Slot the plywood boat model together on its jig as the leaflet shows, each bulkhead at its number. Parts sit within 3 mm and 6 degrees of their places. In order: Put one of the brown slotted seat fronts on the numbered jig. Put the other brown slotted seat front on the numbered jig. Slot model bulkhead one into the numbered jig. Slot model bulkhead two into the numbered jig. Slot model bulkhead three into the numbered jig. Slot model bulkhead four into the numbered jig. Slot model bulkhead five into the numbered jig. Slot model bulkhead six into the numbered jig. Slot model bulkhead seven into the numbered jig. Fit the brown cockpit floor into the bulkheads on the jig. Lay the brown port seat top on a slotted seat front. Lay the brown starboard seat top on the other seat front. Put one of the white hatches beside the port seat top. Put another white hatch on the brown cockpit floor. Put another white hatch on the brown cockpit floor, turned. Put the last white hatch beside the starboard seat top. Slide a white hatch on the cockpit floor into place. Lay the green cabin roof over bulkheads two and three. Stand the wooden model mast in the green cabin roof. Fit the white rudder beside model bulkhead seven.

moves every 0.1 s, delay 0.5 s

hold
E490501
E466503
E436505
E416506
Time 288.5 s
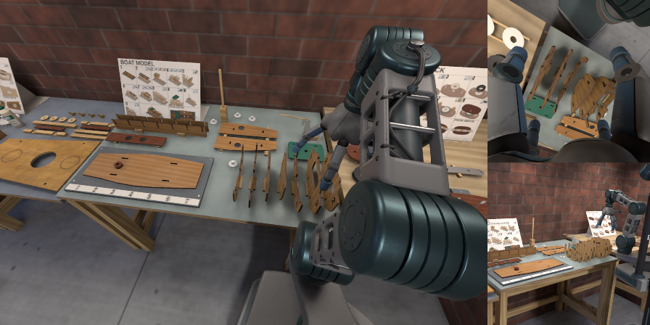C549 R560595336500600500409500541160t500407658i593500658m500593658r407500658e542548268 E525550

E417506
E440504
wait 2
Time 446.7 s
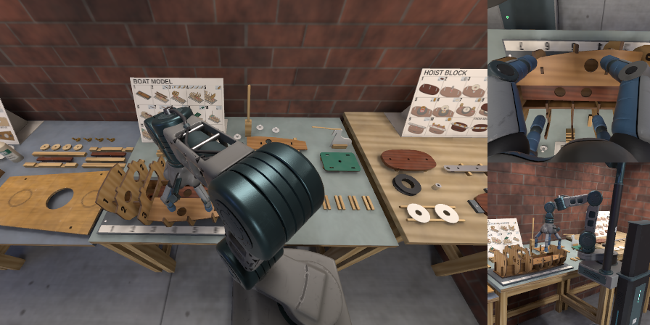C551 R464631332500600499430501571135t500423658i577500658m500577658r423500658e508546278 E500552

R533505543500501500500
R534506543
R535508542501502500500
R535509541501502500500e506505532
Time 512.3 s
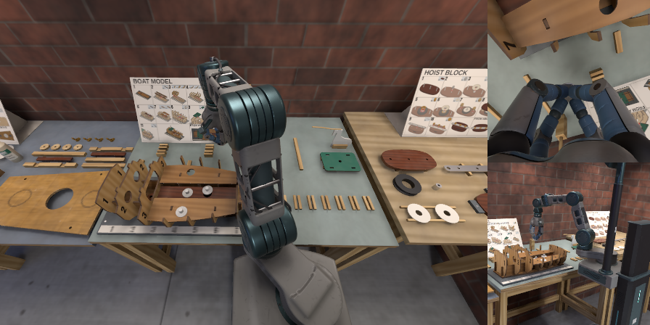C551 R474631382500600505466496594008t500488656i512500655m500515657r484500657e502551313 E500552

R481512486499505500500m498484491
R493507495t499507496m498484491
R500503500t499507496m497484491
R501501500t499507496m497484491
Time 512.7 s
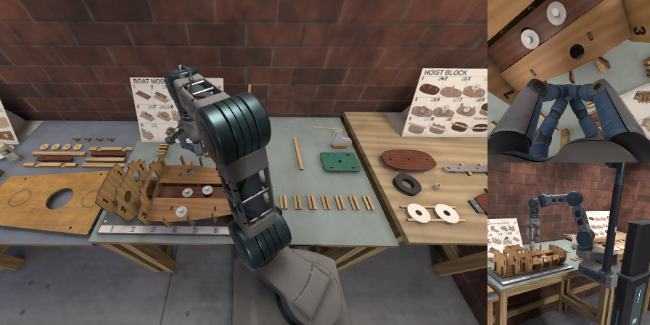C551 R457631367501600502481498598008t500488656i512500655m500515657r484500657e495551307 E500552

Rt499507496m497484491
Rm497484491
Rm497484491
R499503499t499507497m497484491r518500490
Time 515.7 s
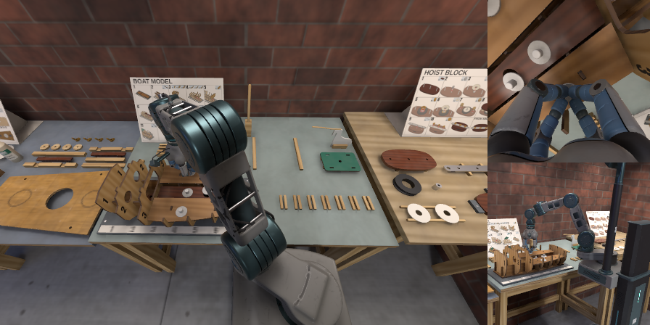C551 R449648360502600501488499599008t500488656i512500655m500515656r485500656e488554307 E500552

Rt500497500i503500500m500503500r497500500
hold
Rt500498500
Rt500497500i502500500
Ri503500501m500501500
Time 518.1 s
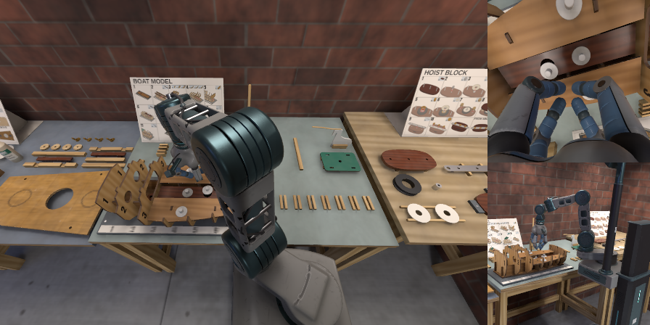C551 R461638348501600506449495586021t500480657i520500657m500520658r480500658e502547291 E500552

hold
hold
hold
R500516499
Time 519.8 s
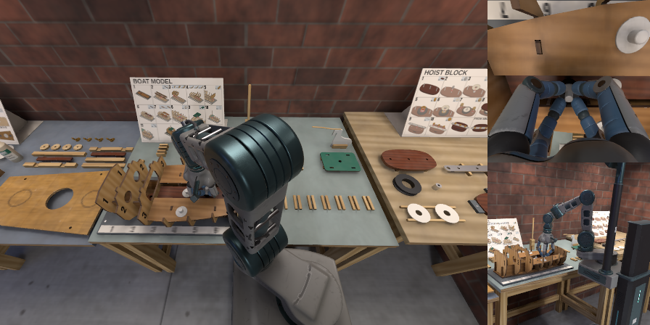C551 R468651341500600508430494571021t500480658i520500657m500520658r480500658e505546288 E500552

Rt500505500i495500500m500494500r506500500
Rt500503500i495500500m500499500r501500500
Rt500503498i496500498m500495497r505500497
Rt500507496i490500494m500488493r512500493
Rt500510494i485500491m500482490r518500490
R501499500t500508496i488500493m500487493r514500493
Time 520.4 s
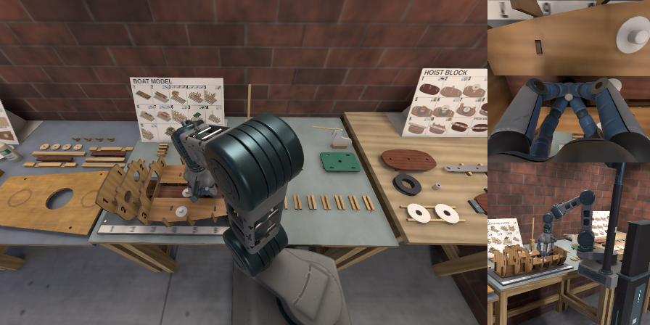C551 R468651341500600508430494571012t500485658i516500658m500516658r485500658e505546288 E500552

R501497500
R500496499
R500496498
R500496497
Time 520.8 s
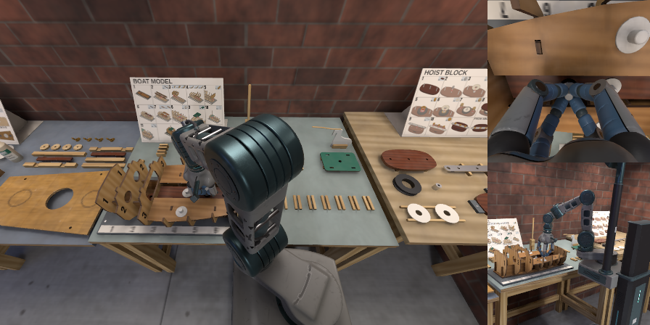C551 R468651341500600508430494571009t500486657i514500657m500514657r486500658e505546288 E500552

R500497497
R500499497
hold
hold
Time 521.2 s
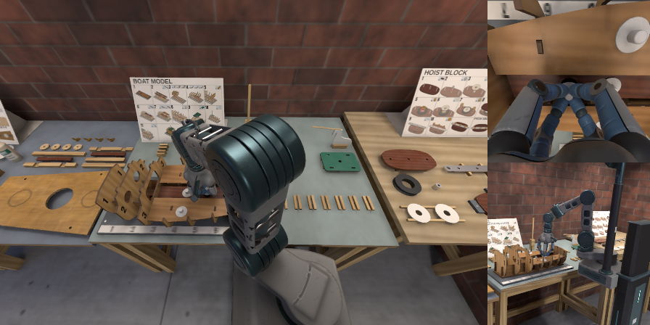C551 R468650341500600508430494571009t500486657i514500657m500514657r486500658e505546287 E500552

hold
R501502500
R501505500501500500500
R501506500
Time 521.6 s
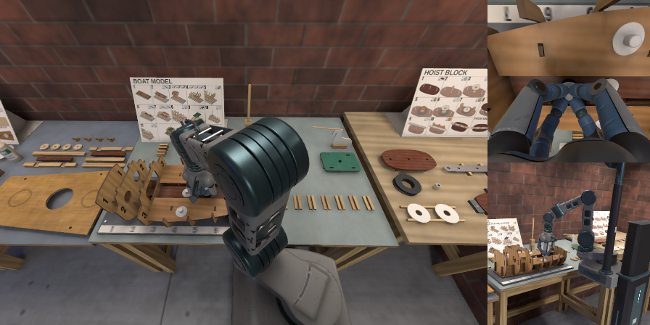C551 R468649340500600508430494571009t500486657i514500657m500514657r486500658e506546286 E500552

R500506499501500500500
R500506500
R500505500
R500503500
Rt500508496i487500494m500486493
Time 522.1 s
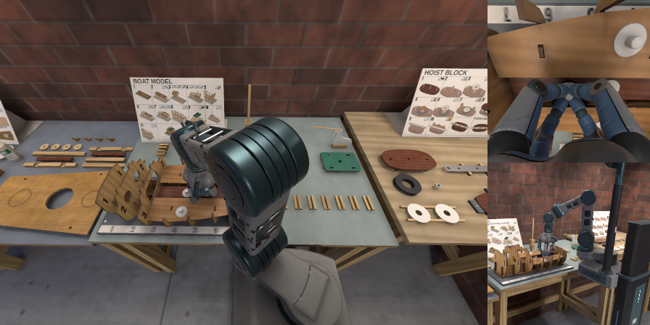C551 R468651340500600509430494571009t500486657i514500657m500514657r486500658e506546287 E500552

Rt500509495i486500492m500484491r516500491
Rt500510494i484500491m500483490r518500490
Ri483500490m500482489r519500489
R500500500m500482490
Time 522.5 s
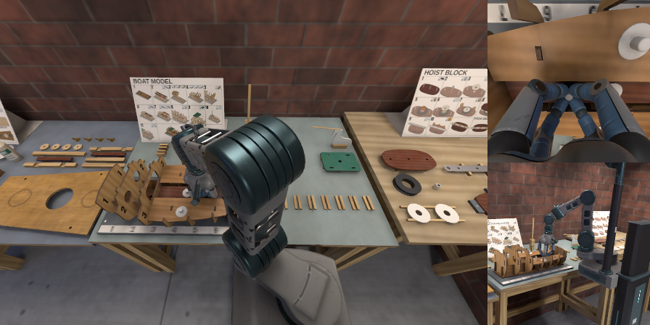C551 R468652340500600510430493571009t500486657i514500657m500514657r486500658e505546288 E500552

Ri484500491
hold
hold
Rt500506497i490500495m500489494r511500494
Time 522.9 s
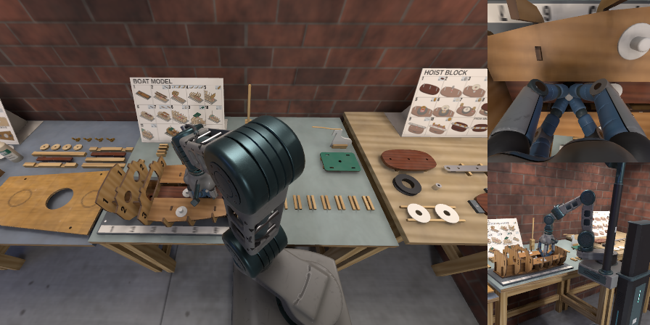C551 R468653340500600510430493571008t500487657i514500657m500514657r486500658e505546288 E500552

Rt500501499i498500499m500498499r502500499
Rt500498500i502500500m500502500r498500500
Rt500496500i504500500m500504500r496500500
Ri504500500
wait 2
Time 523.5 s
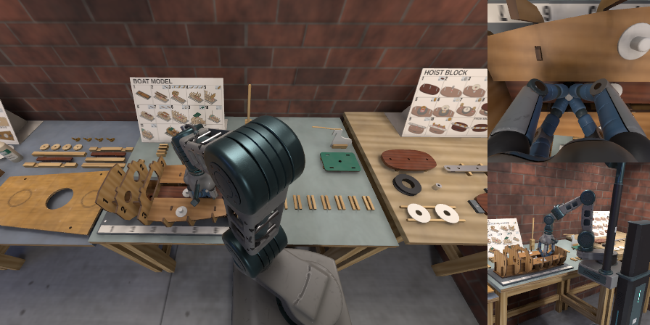C551 R468652340500600510430493571009t500486657i514500657m500514657r486500658e505546287 E500552

Ri502500500m500501500r499500500
hold
hold
R500493500i499500500
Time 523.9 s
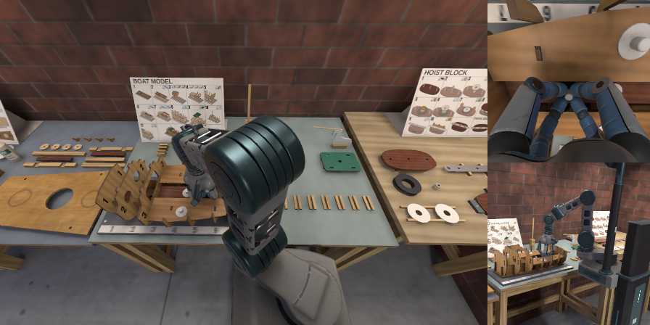C551 R468653339500600510430493571017t500482657i518500656m500519657r482500658e505546287 E500552

R500487500i499500500
R501483500t500499500i500500501m500501500r498500500
R501484500t500498501
R500489500i501500501
Ri501500500
R500500500
hold
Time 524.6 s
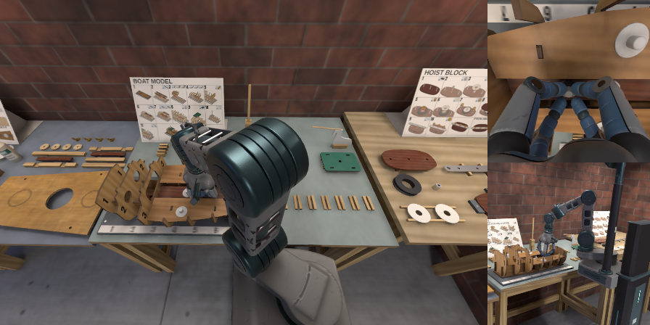C551 R468649339500600510430493571018t500482657i518500656m500519657r482500658e507546285 E500552

hold
R514489515500506501500t500488500i512500500m500512500r489500500
R528479531499511501500t500478500i524500500m500524500r477500500
R537474538499513502500t500468500i534500500m500534500r466500500
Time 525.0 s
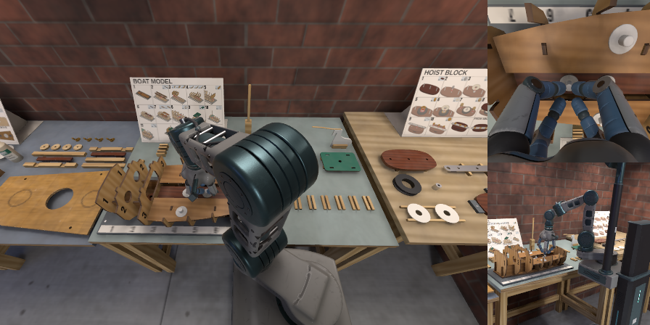C551 R468645339500600510430493571020t500480657i520500657m500520657r480500658e508546284 E500552

R538476537499514501500t500465500i539500500m500539500r461500500
R538477535499515501500t500461500i540500500m500540500r460500500
R540479534499515501500t500461499i541500499m500541499r459500499
R544482532500515501500t500472500i531500499m500531499r469500499
R547486529500515501500
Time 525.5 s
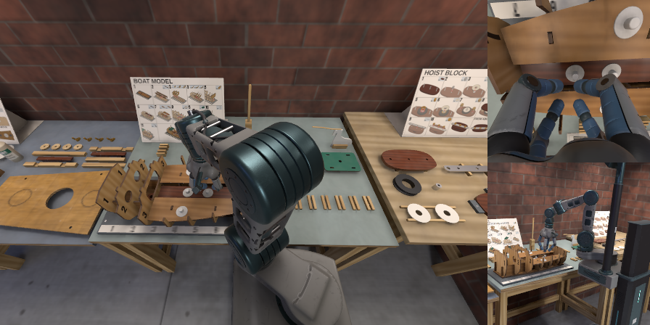C551 R475640348500600509437493577049t500465658i534500658m500534658r467500658e511546286 E500552

R549490526499516501500t500493499
R551493524498517501500
R552496522499517501500
R553498520499517500500t500499500
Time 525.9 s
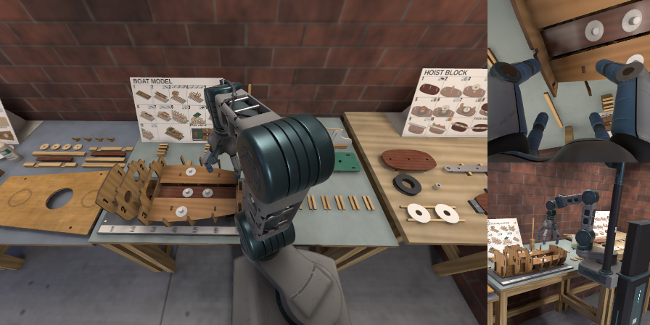C551 R492630362500600508455493589144t500418658i581500658m500581659r419500659e516546292 E500552

R554499519499517500500
R554500519499517500500
R554501518500517501500
R554501518500517501500
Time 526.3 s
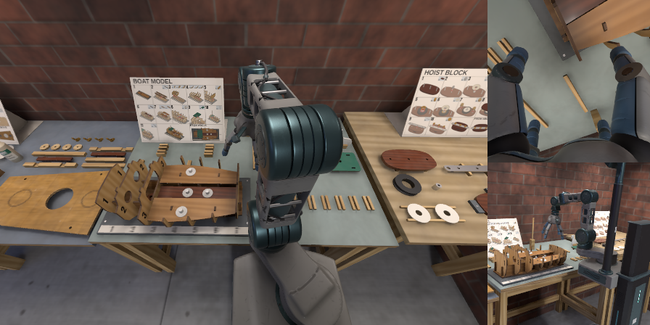C551 R513626373499600506477494597160t500407657i594500657m500594657r407500658e521546300 E500552

R554501518500517500500
R554502517499517500500
R554504515499516500500
R555507513500516500500
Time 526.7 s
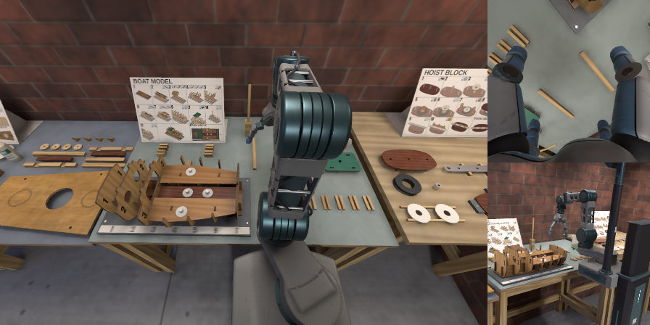C551 R535626381500600504502496600160t500406657i594500657m500594657r407500658e528547309 E500552

R555512509500516500500
R554516506500516500500
R552520503500515500500
R551524500499514500500
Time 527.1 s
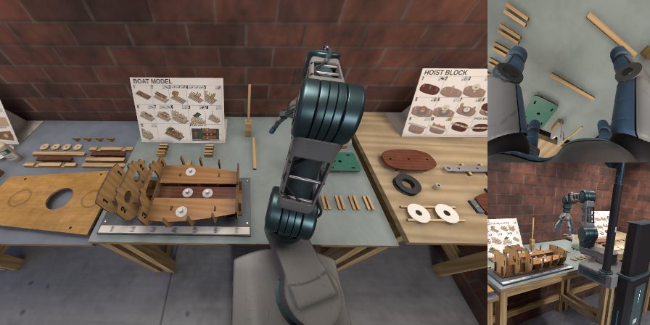C551 R558627388500600503527498596160t500406657i594500657m500594657r407500658e539549320 E500552

R550527496499514500500
R549528495500513500500e527514513
R547530494500513499500
R543529494500512499500
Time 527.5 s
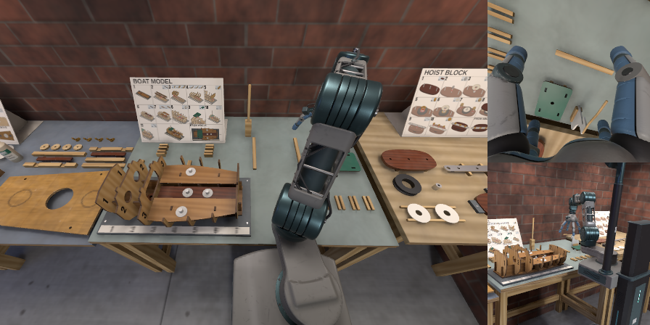C551 R581632392500600502548499588160t500406657i594500657m500594657r407500658e552552328 E500552

R529520495500507499500
R513508497500503500500
hold
hold
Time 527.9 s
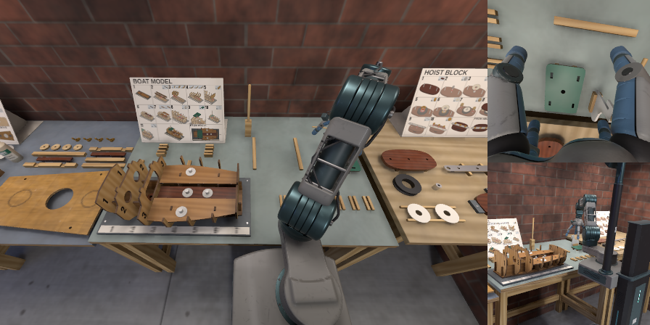C551 R601644391499600500564500577160t500406657i594500657m500594657r407500658e564559334 E500552

hold
hold
hold
R499513500
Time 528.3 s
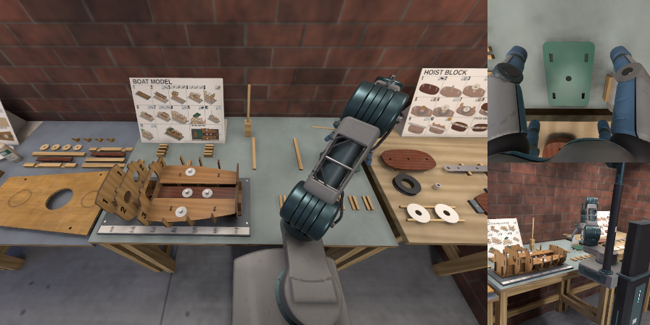C551 R612650389499600500571501570160t500406657i594500657m500594657r407500658e570561336 E500552

R499526500
R499532500
R500530500
R500527499
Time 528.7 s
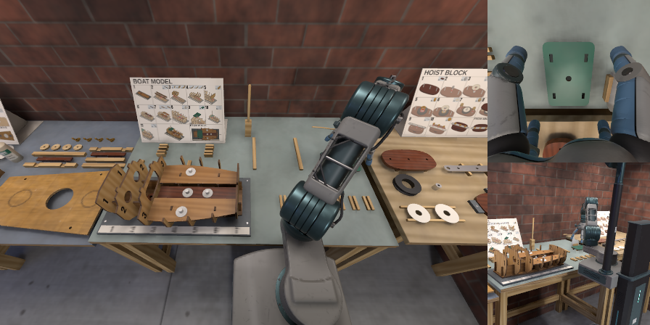C551 R612650389500600500571500570160t500406657i594500657m500594657r407500658e569561336 E500552

R500522499
R500514500
R500507500
hold
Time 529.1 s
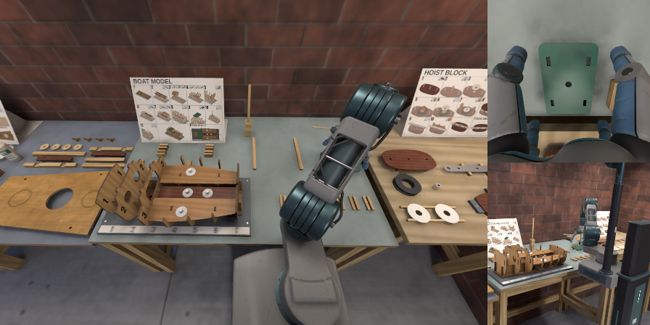C551 R611661389499600500571501570160t500406657i594500657m500594657r407500658e571565339 E500552

hold
hold
R499500500t500505500i494500500m500495500r505500500
hold
